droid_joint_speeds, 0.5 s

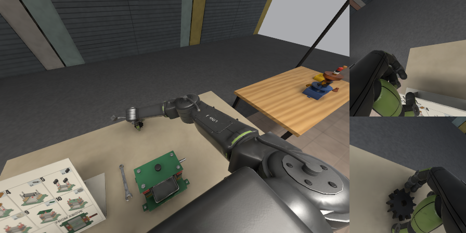R joints 75 6 -106 54 -133 59 -91, 641 -59 815, 1 1 -100, 94 -33 0, 70, tips 15 4 124, 23 89 125, 6 89 125, -10 40 66, -21 40 59. L joints 117 71 -89 125 -106 104 -98, 412 335 1159, 0 0 -100, -83 -56 0, 14, tips 17 -26 106, 17 -68 107, 6 -43 74, -10 -40 66, -21 -39 59. Torso joints 454. Base. Head -28 47. Camera 94 -35 1423, 60 -32 -73, -47 -88 0

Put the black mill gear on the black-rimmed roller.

[0.00, -0.01, 0.00, -0.01, 0.01, 0.01, -0.01, 0.38, 0.000, 0.009, 0.000, 0.000, -0.011, 0.000, 0.000, -0.010, 0.000, 0.000, 0.000, 0.000, 0.000, 0.000, 0.000, 0.00, 0.00, 0.00, 0.00, 0.00, 0.00, 0.00, 0.85, 0.000, 0.000, 0.000, 0.000, 0.000, 0.000, 0.000, 0.000, 0.000, 0.000, 0.000, 0.000, 0.000, 0.000, 0.000, 0.000, 0.000, 0.000, 0.000, 0.00, 0.00]
